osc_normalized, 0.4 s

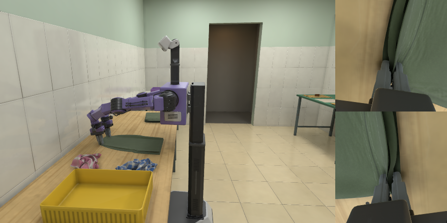R 589 -62 19, -16 7 -99, 99 6 -15, 9. L 586 83 17, -15 -8 -99, -99 -6 15, 8. Base. Camera -112 1480 616, 14 -96 -24, -99 -14 -1

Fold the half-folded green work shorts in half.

[-0.007, 0.002, 0.013, 0.000, 0.000, 0.000, 0.87, -0.008, 0.000, -0.003, 0.000, 0.000, 0.000, 0.87, 0.000, 0.000, 0.000]
